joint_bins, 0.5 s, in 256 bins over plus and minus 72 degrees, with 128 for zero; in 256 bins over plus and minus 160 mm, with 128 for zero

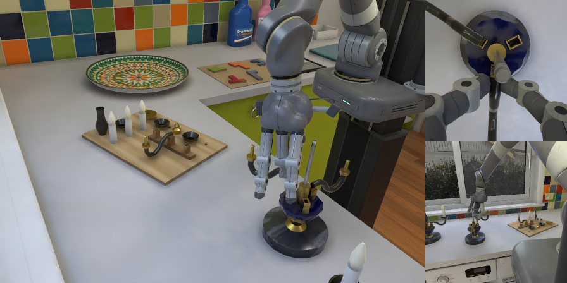R joints -16 34 17 89 -16 69 -27, 556 331 171, -12 18 -98, 81 58 1, 7, tips 0 -17 175, 30 94 176, 0 13 178, -30 103 173. Torso joints 835. Camera 1015 836 609, -40 -76 -50, -90 44 5

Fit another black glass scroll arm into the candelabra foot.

128 129 128 129 129 125 129 0 128 128 128 128 128 128 128 128 128 128 128 128 128
